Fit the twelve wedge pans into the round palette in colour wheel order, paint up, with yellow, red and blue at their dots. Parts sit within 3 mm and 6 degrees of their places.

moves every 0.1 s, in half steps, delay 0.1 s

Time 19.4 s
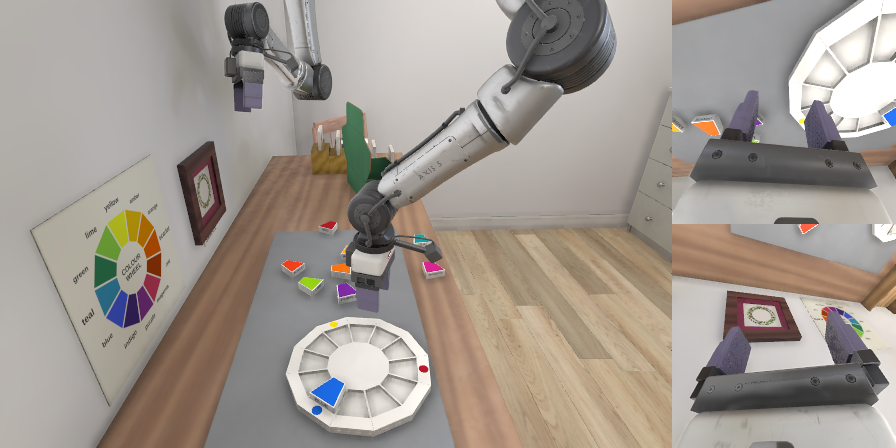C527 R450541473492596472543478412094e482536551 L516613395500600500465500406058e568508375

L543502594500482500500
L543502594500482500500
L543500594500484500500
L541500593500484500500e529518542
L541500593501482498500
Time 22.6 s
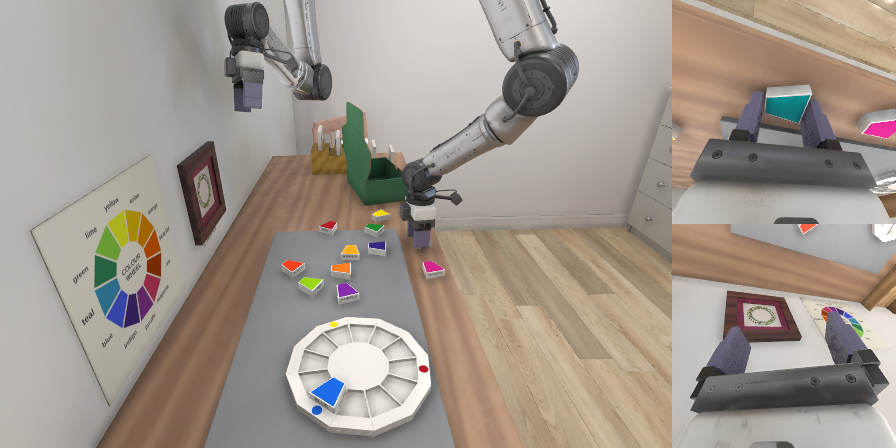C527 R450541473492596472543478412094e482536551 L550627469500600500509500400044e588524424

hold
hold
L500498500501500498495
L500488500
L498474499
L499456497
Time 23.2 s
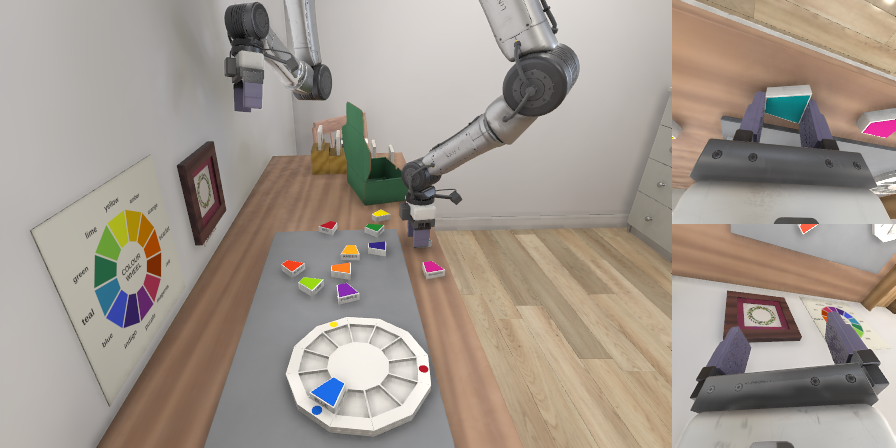C527 R450541473492596472543478412094e482536551 L550626469501600500509500400043e588524424

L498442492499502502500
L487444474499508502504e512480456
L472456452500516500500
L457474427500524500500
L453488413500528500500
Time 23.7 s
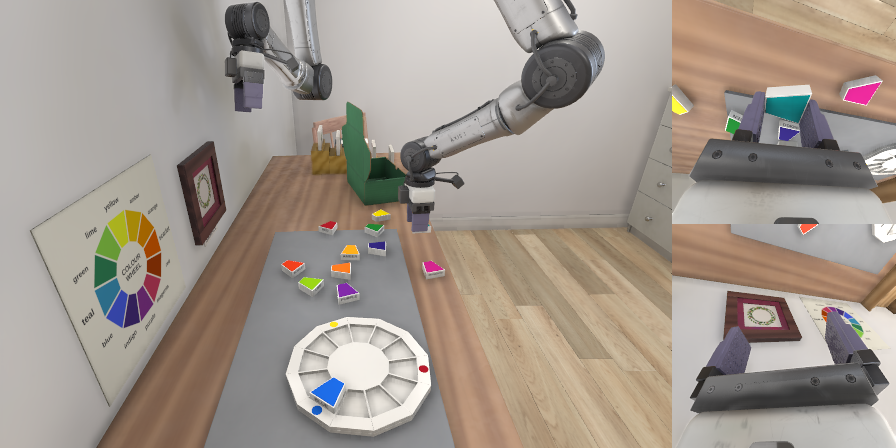C527 R450541473492596472543478412094e482536551 L547613463500600500502500400044e592519414

L448496405500530500500
L447500404500530500500
L447500404500532500500
L447500404500532500500
L447500404500530500500e452482435
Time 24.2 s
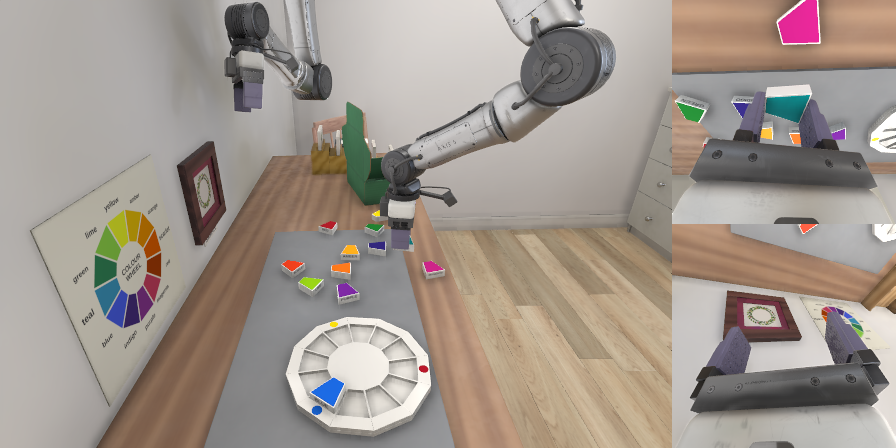C527 R450541473492596472543478412094e482536551 L533611438500600500474500403043e582516395

L447500404500530500500
L448500403500532500500
L448500405500532500500
L447500404500532500500
L447500404500532500500
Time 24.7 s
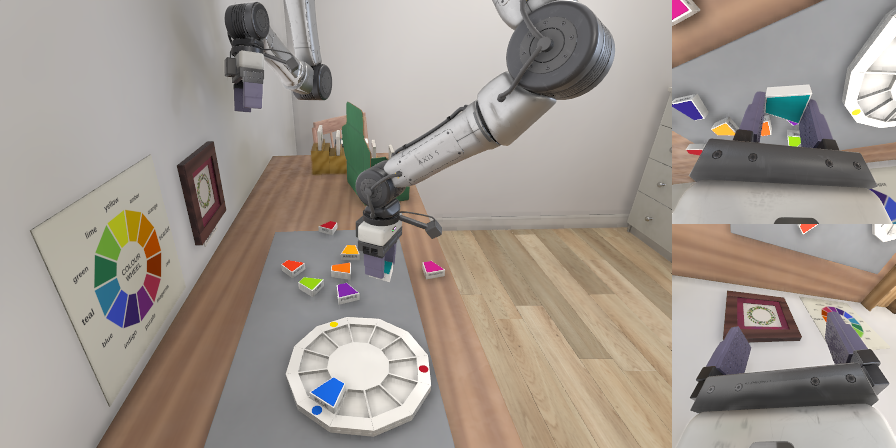C527 R450541473492596472543478412094e482536551 L519611411500600500447500415043e570510379

L447500404500532500500
L448500405500530500500
L448500405500530500500
L447500404500532500500
L447500404500532500500
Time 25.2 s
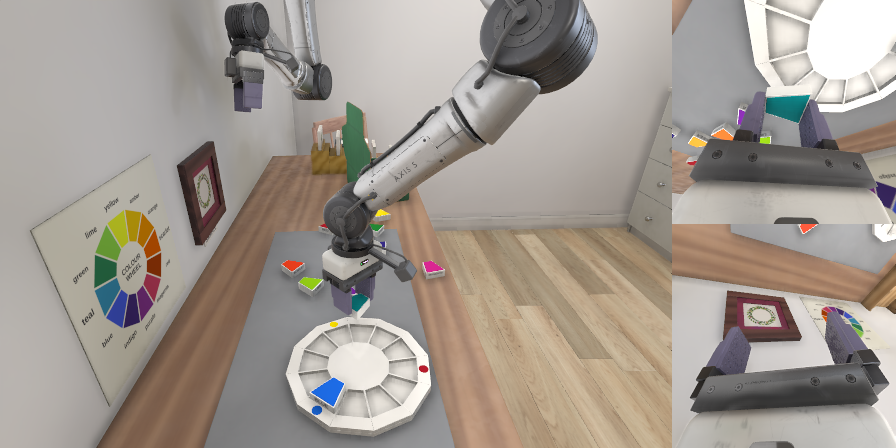C527 R450541473492596472543478412094e482536551 L504612385500600500424500435043e557505370

L447500407499532502500
L452500415497528501500
L460500429498524499500
L473506454500516500500
L488514477500508500500
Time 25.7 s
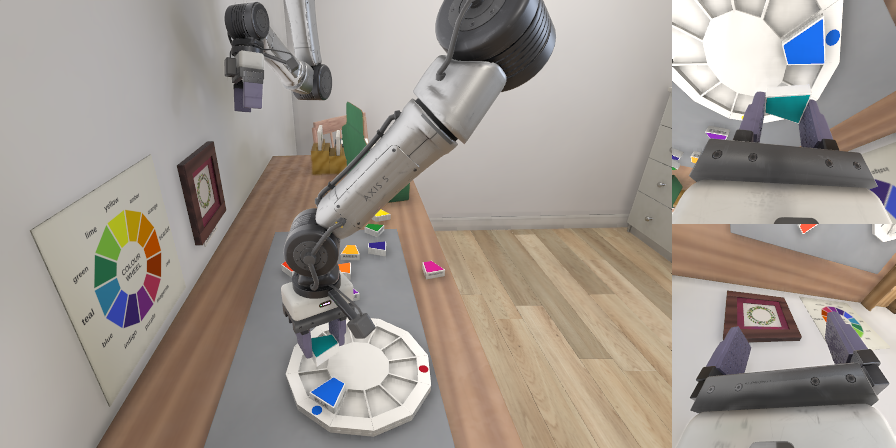C527 R450541473492596472543478412094e482536551 L491612361500600500409500458043e544504366

L498518492500504500500
L499516497
L500512500
L500508500
hold
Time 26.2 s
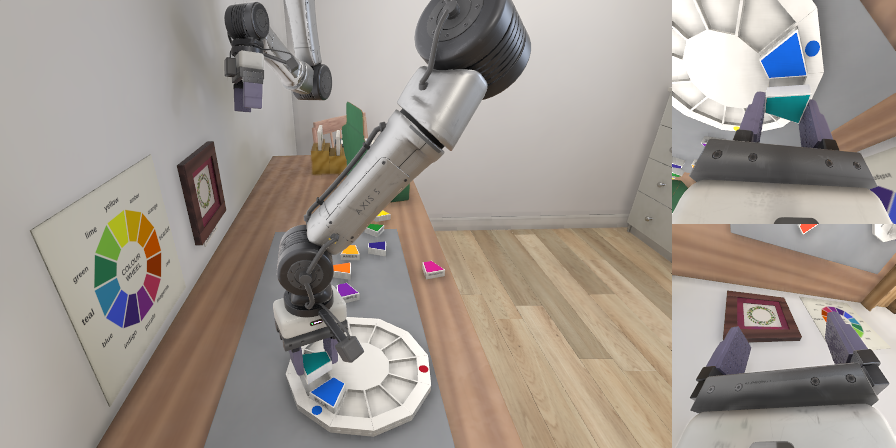C527 R450541473492596472543478412094e482536551 L489616358500600500408500461043e540506369

hold
hold
L499506502
L499514502
L499520502
L500524500
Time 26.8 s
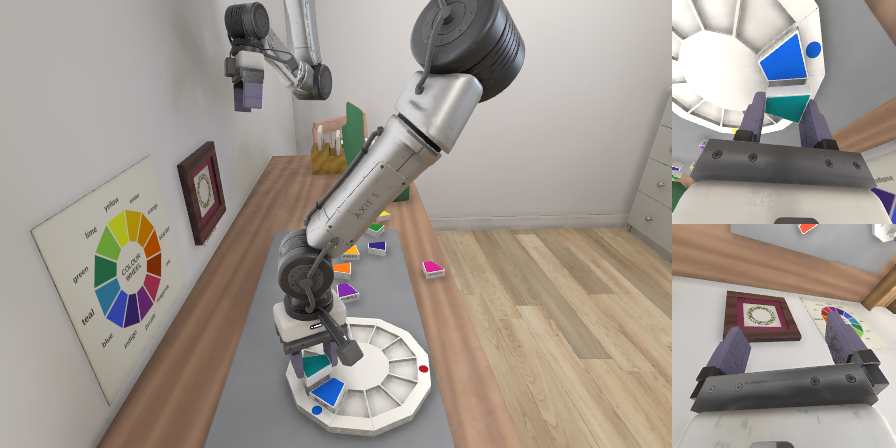C527 R450541473492596472543478412094e482536551 L489617358500600500408500461043e538507370

L500524500
L500520500
L500512500
hold
hold
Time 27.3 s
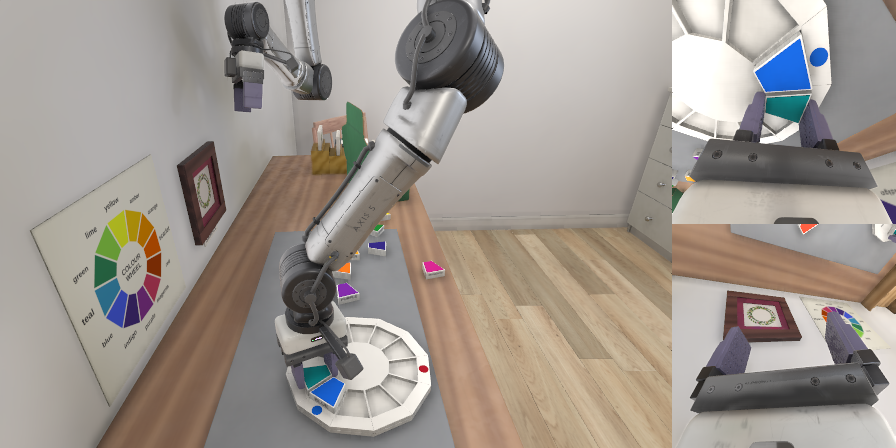C527 R450541473492596472543478412094e482536551 L489623358500600500408500461043e535511374

hold
L501502498500500500515
hold
hold
hold
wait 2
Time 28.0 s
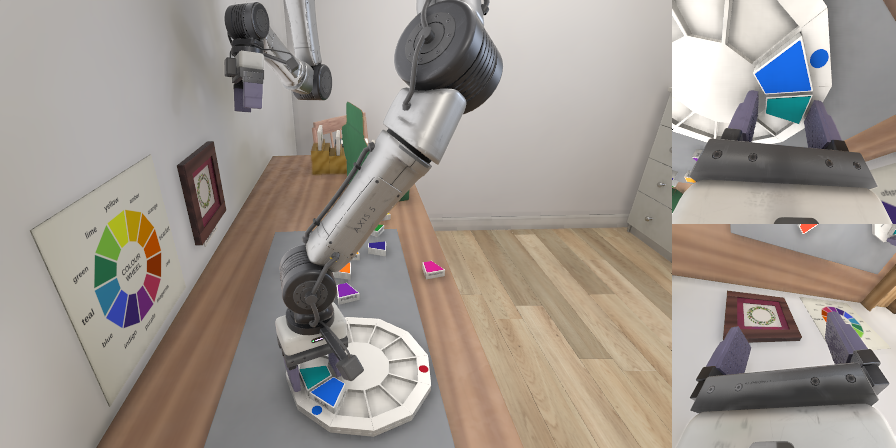C527 R450541473492596472543478412094e482536551 L489623358500600500408500461058e535511374

L500494500
L500486500
L500476500e513478477
L501464503500498500500
L503462518500490500500
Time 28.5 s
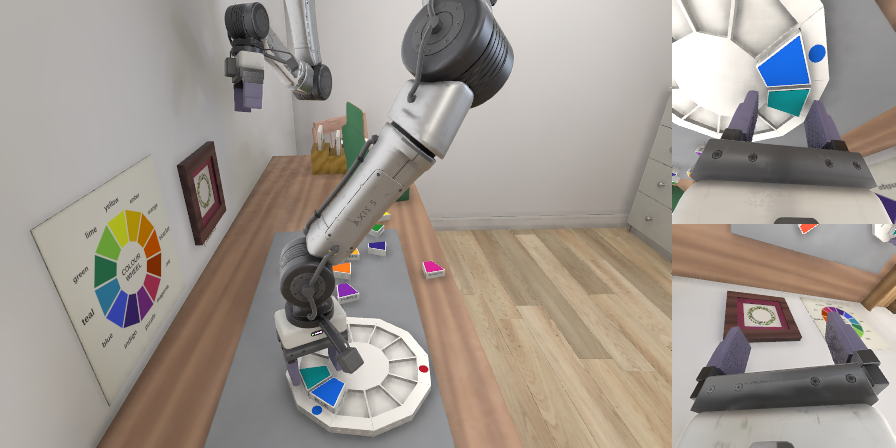C527 R450541473492596472543478412094e482536551 L489619358500600500408500461058e536509371

L511470541500480500500
L518482568500468500500
L524492590500454500500
L529498602500448500500
L528500607500446500500
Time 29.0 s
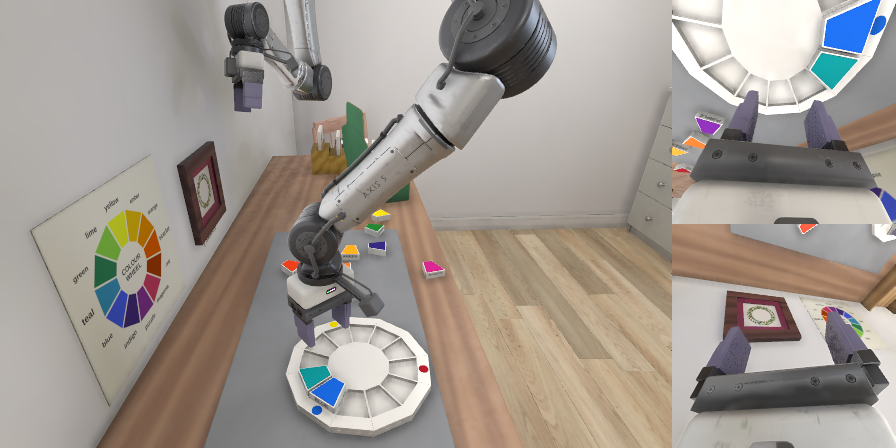C527 R450541473492596472543478412094e482536551 L493613375500600500423500436058e546506368

L528502607502444501500
L530502608503444499500
L530500608501444498500
L527500606500446500500
L528502607500446500500
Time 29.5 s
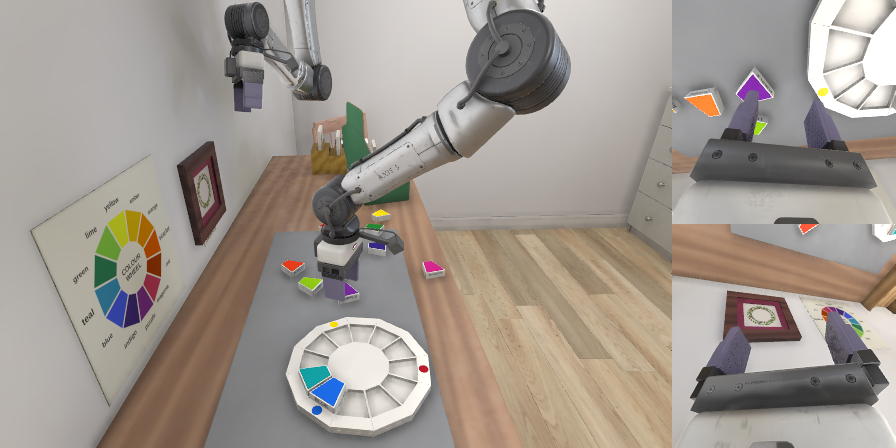C527 R450541473492596472543478412094e482536551 L501613404500600500465500406058e558514378

L528502607500444500500
L528500607500444500500
L528500607500446500500e532530569
L528500607500446500500e531528574
L528500607500446500500
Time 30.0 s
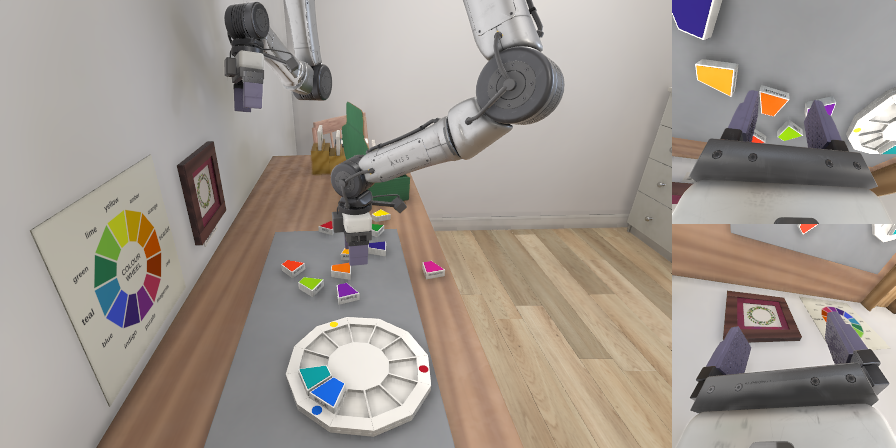C527 R450540473492596472543478412094e482536551 L509613434500600500516500401058e567523396

L528500607500446500500
L528500607500444500500
L528500607500446500500
L530500608500446500500
L527504601500448500500e524502595
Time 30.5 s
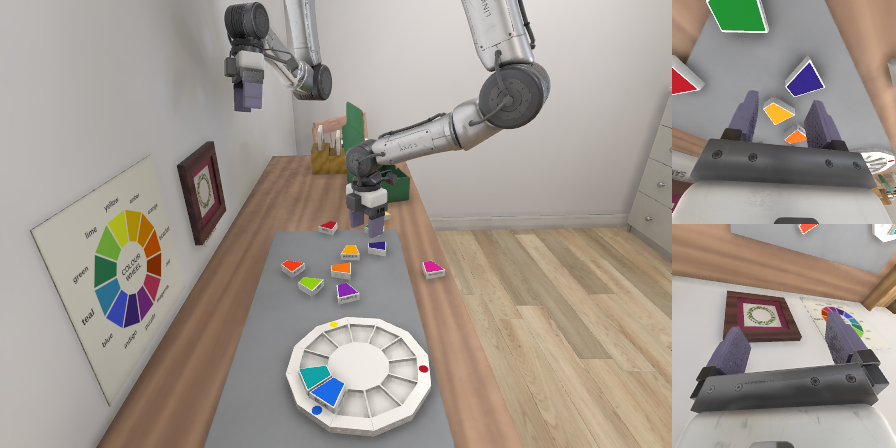C527 R450541473492596472543478412094e482536551 L517613463500600500563500423058e577529421

L525512588500454500500
L518518566500466500500
L512520539500480500500
L503516515
L500510504502498501500
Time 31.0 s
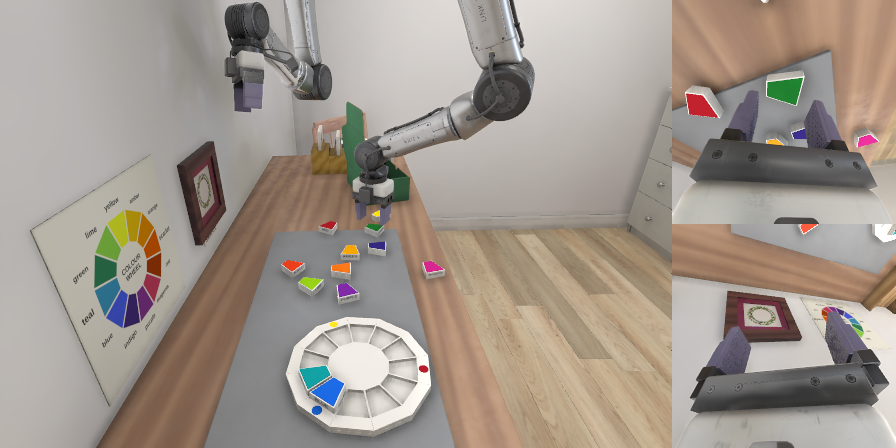C527 R450541473492596472543478412094e482536551 L522617481500600500585499447058e580529442

L500504500
L501500498500500500500
hold
hold
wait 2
L498510499500496500500
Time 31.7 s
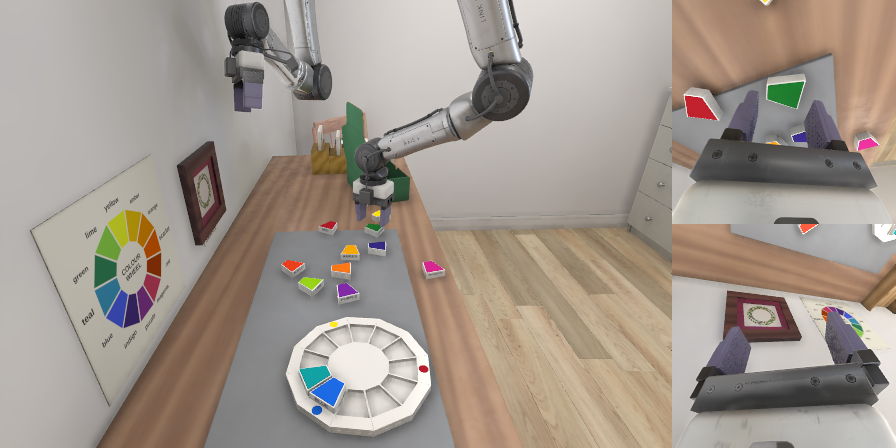C527 R450541473492596472543478412094e482536551 L522618482500600500585500447058e580529443

L497518501500492500500
L497526501500494500500
L500528500500496500490
L500522500
L500512500500500500480
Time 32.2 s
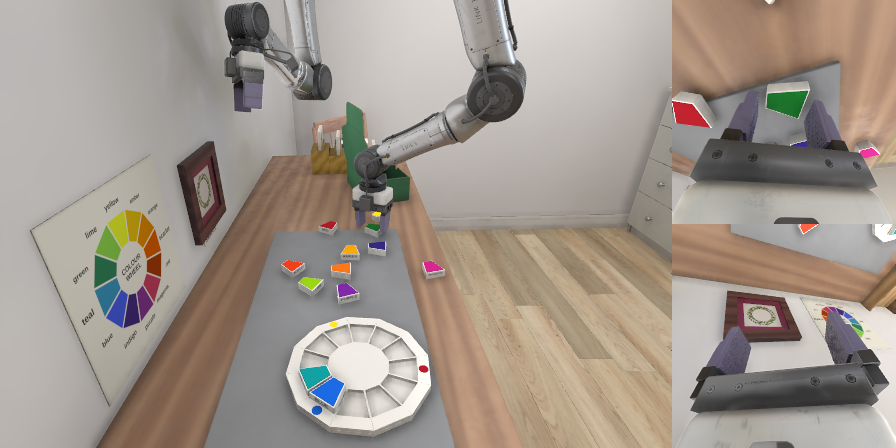C527 R450541473492596472543478412094e482536551 L522623482500600500587500451058e578530445

hold
hold
hold
hold
hold
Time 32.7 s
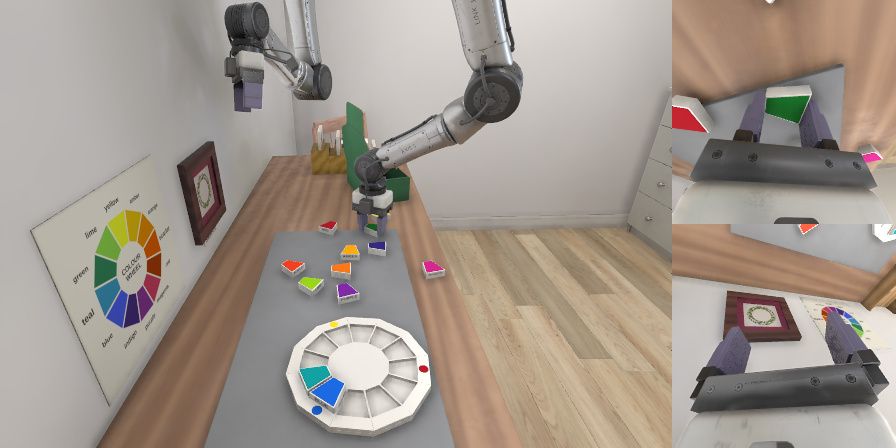C527 R450541473492596472543478412094e482536551 L522625482500600500587500451043e577531445

L500498500
L500488500
L500476500
L501458498e518494485
L498446492500504500500
L492452474500518500500
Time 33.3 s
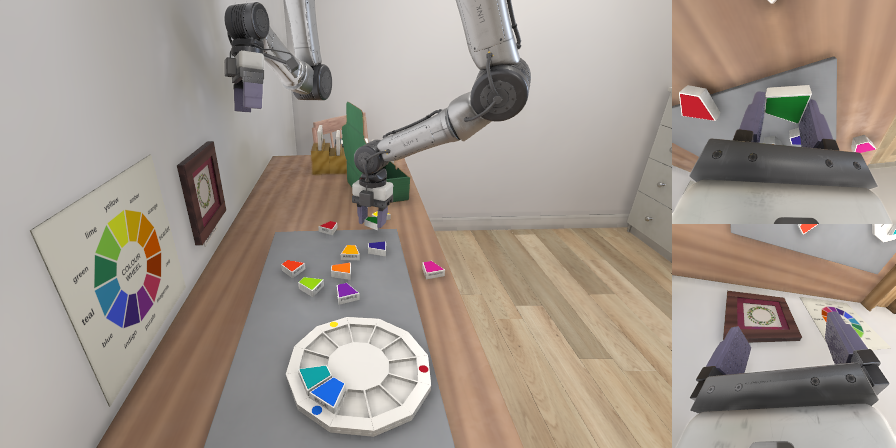C527 R450541473492596472543478412094e482536551 L522618481500600500587500451043e579530444

L487468455500532500500
L479484432500546500500
L476494417500556500500
L475498412500562500500
L473500411500562500500
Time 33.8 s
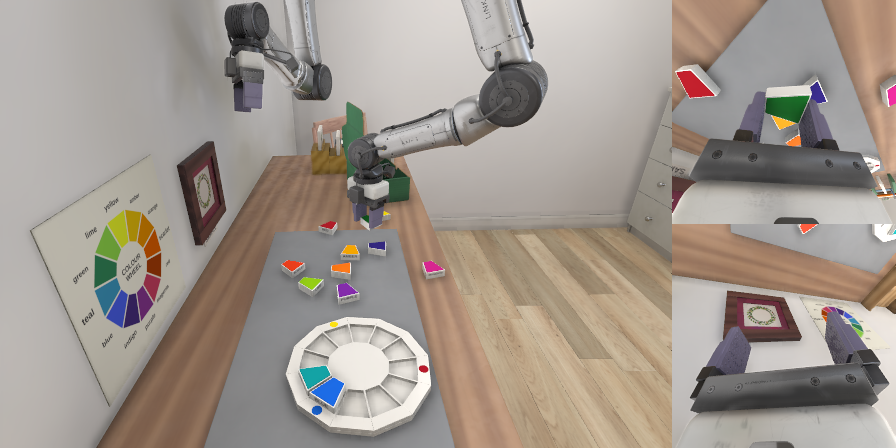C527 R450541473492596472543478412094e482536551 L517611465500600500561500421043e579529427

L473502411500562500500e459488403
L473500411500562500500
L474500409500562500500
L473500411500562500500
L473500411500562500500
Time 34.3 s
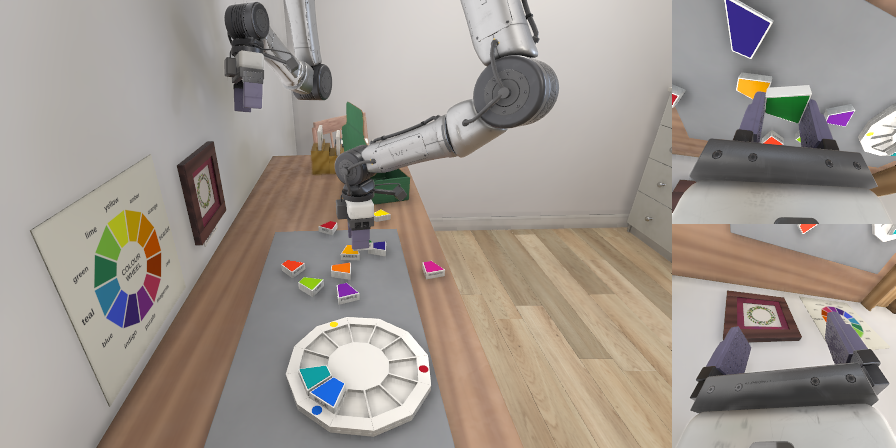C527 R450541473492596472543478412094e482536551 L510612440500600500506500400043e569526401

L473500411500562500500
L474500409500564500500
L474500409500564500500
L473500411500562500500
L475500412500562500500
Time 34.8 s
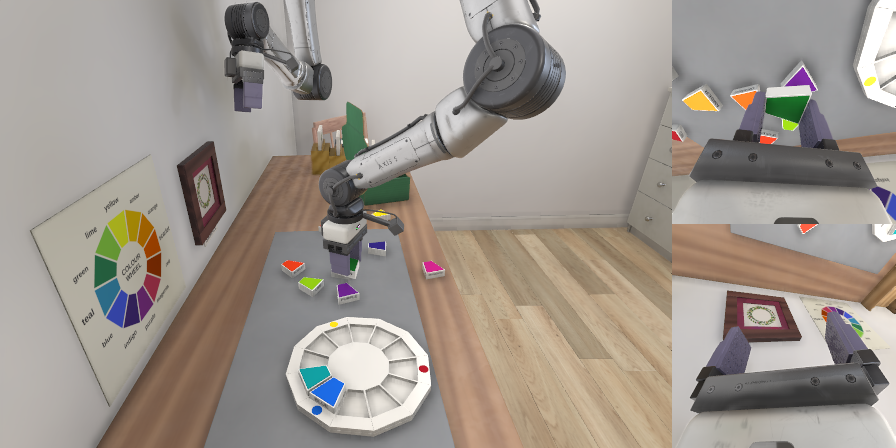C527 R450541473492596472543478412094e482536551 L502612415500600500449500414043e559517383

L475500412500564500500
L474500409500564500500
L474500409498562499500e459464460
L473500411498562499500
L472498412500562500500
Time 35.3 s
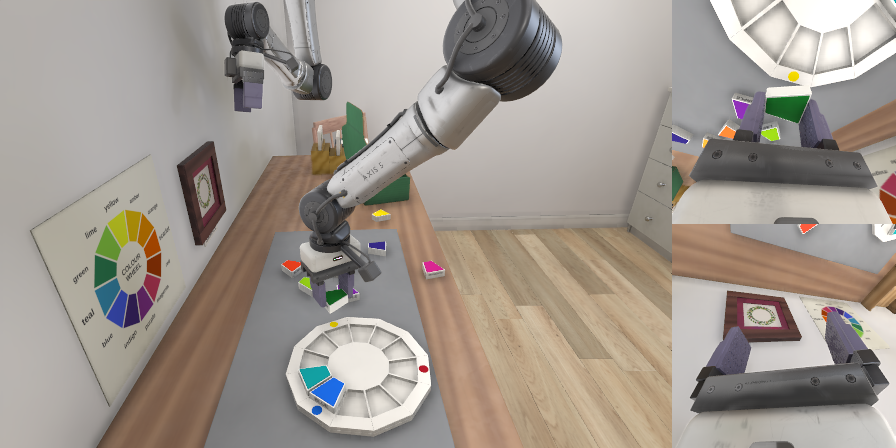C527 R450541473492596472543478412094e482536551 L495612390500600500409500458043e548507370

L474500413500562500500
L477500420500558500500
L481500433500548500500
L488506456500532500500
L494514478500516500500
